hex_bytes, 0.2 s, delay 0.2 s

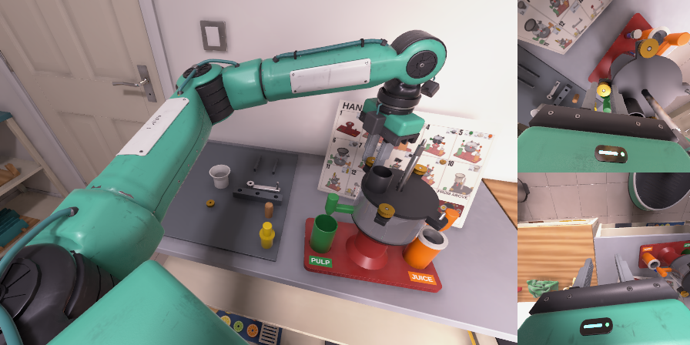R 604 204 81, 0 100 0, -99 0 11, 43. L 252 311 413, 0 100 0, 28 0 -96, 25. Base. Head 36 40. Camera 565, 0 64 76, 100 0 0

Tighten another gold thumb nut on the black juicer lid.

8008008008008008009D08028078008077F44E9AEF800800800800800
